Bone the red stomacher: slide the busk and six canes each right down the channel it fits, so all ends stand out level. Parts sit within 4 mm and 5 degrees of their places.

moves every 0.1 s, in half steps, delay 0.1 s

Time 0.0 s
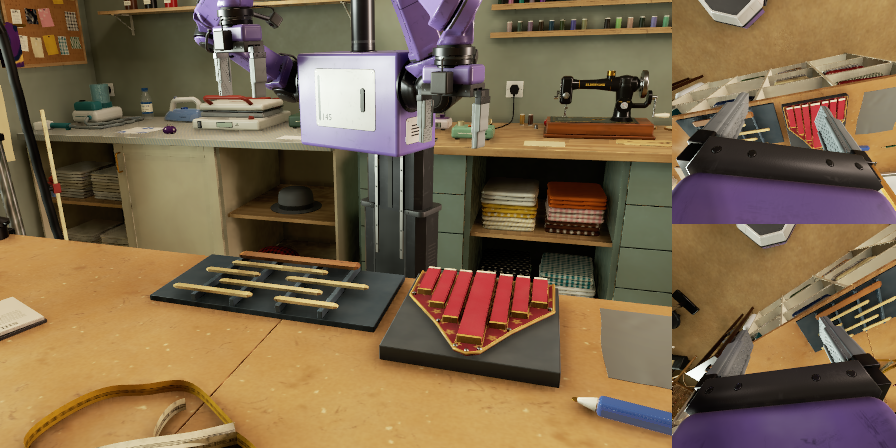C518 R452526539500600500575500434094e426493616 L549546496500600500575500434094e531462573

hold
B500500496
B500500487
B500500473
R496500503 B500500459
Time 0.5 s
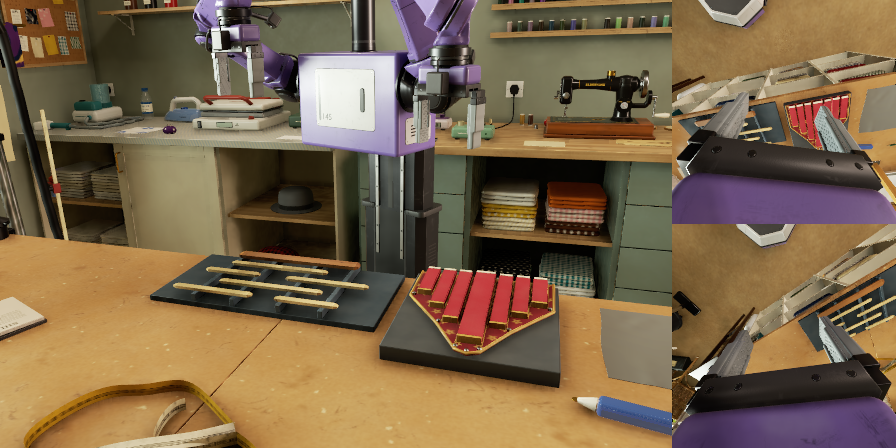C518 R449526541500600500573500431094e426493619 L544546495500600500572500431094e529462572

L495498502 B500500447
R495500504 B500500439
L496498503 B500500432
B500500427
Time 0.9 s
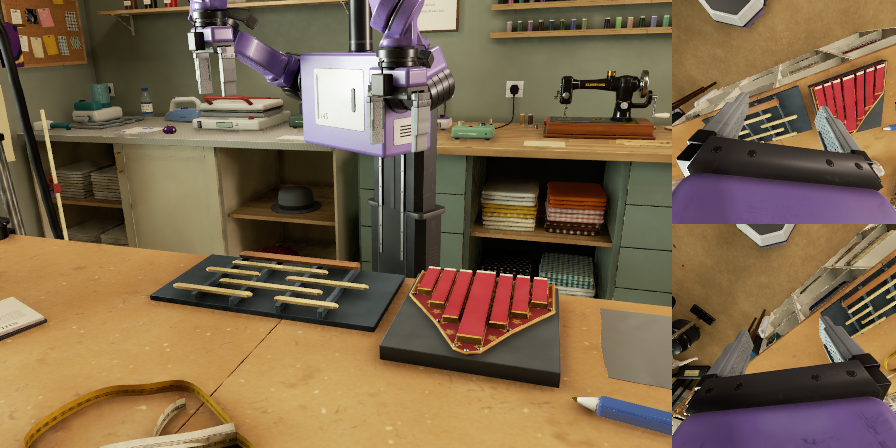C518 R433526557500600500559500419094e424493638 L518546494500600500559500419094e517462573

L499500502 B500500425
R499500502 B500500425
B500500428
B500500434
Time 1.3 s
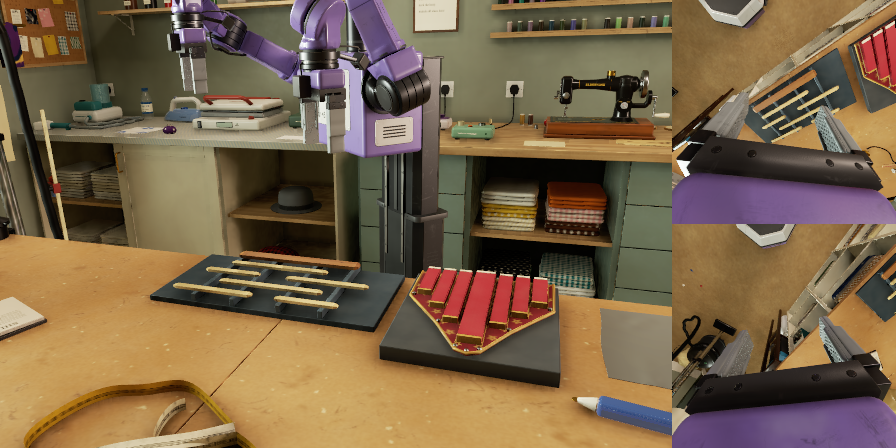C518 R417526580500600500540500408094e427493660 L486546499500600500539500408094e503462576

B500500442
B500500452
R504498497 B500500463
L504500497 B500500476
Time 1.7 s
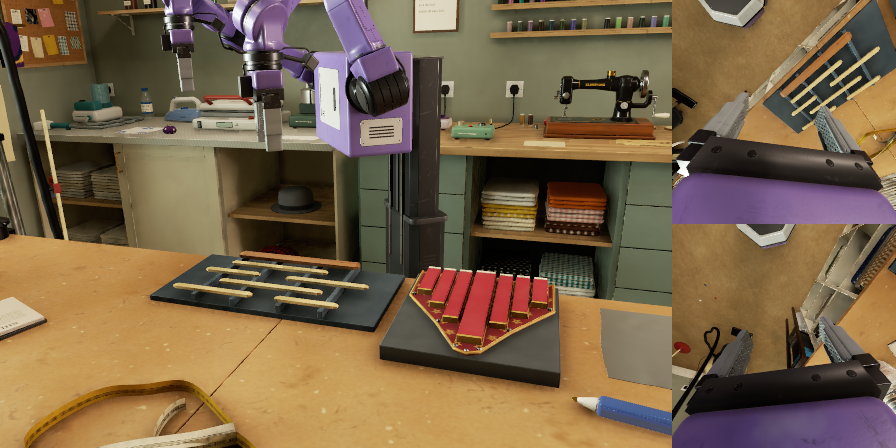C518 R410526597500600500525500403094e431493675 L466546507500600500525500403094e494462580

B500500490
R502500497 L505500496
hold
hold
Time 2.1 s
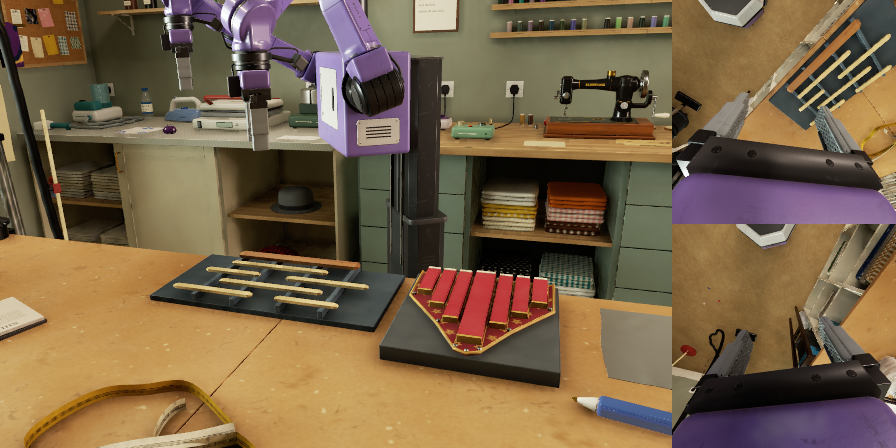C518 R409526598500600500524500403094e432493676 L464546507500600500523500403094e493462581

hold
hold
L511514481500506500460
L523530455500512500460
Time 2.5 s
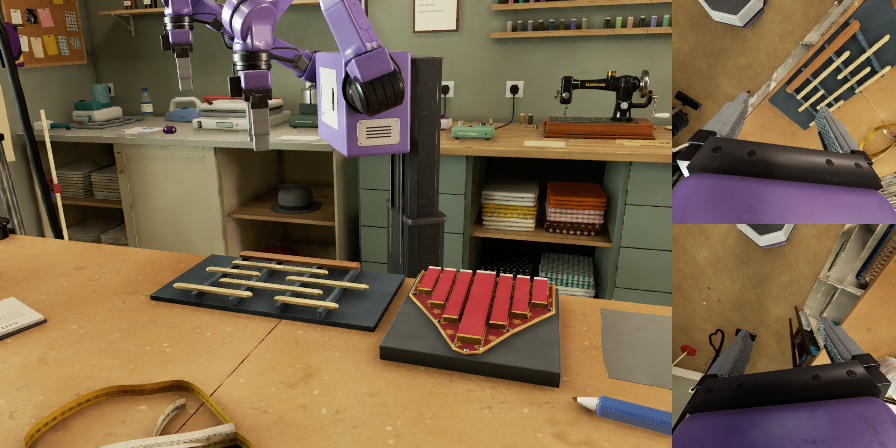C518 R409526599500600500524500403094e432493676 L464546507500600500523500403077e493462580

L537548427500518500460
L546560406500522500472
L552568396500526500500e493514390
L554572392498526499500
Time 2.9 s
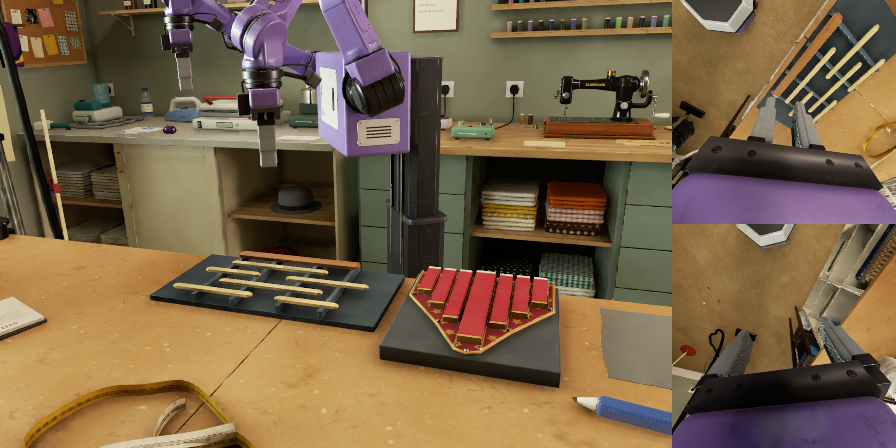C518 R409526598500600500524500403094e432493676 L471555492500600501511501401026e492463564

L554572392497528501500
L554572392497528501500
L556572392497528501500
L555572391498526499500e516552390
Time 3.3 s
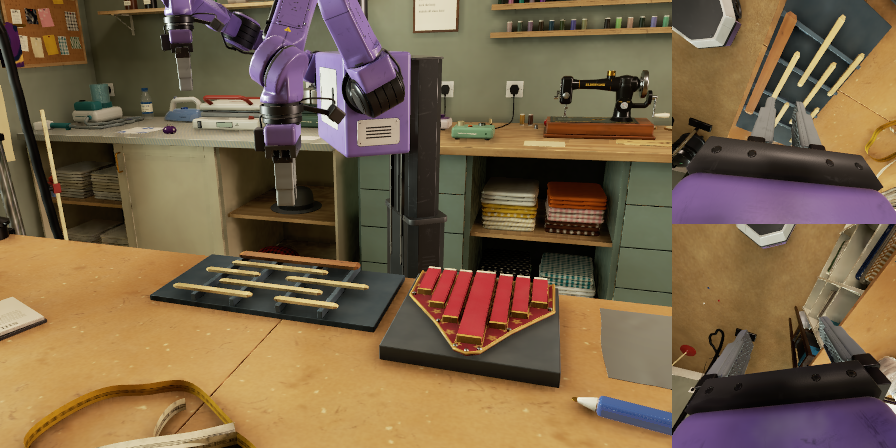C518 R409526598500600500524500403094e432493676 L481568474500600501494501400026e494468543

L556572389498526499500e519560393
L555572391498528499500e524568396
L554570392497528501500e531574400
L553568397497526501500
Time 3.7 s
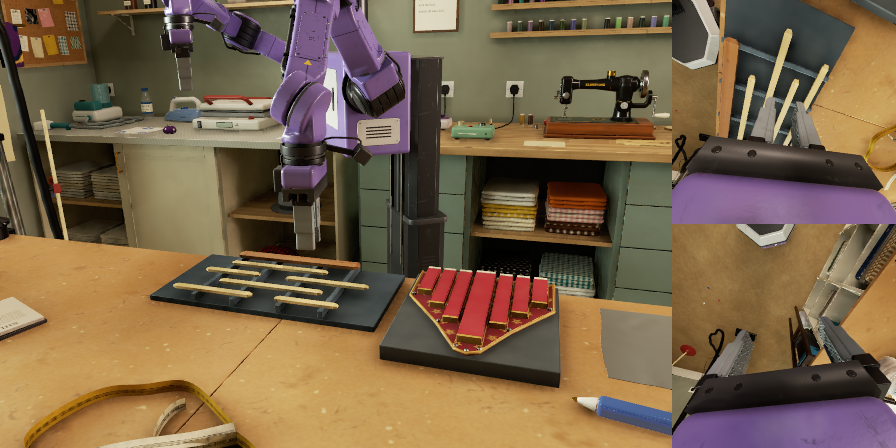C518 R409526598500600500524500403094e432493676 L490581455500600501478501403026e498480524

L545558413497522501500
L535544435497516501500
L519524462
L507508483
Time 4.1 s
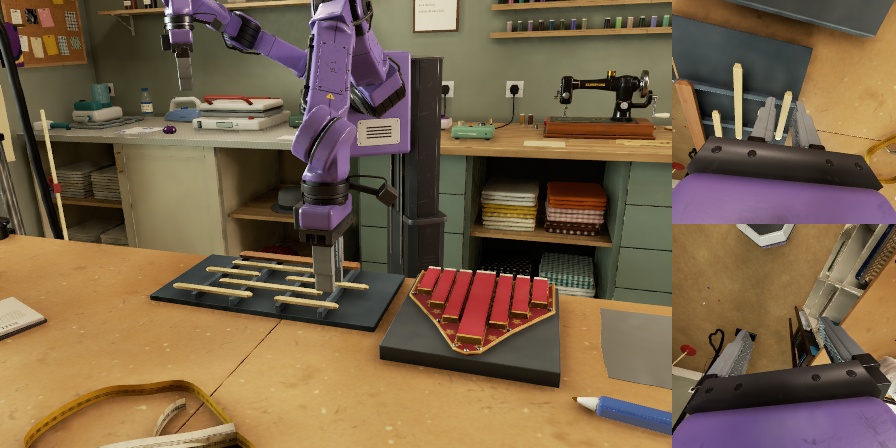C518 R409526598500600500524500403094e432493676 L497589442500600501467501405026e504491514

L500500496
hold
hold
hold
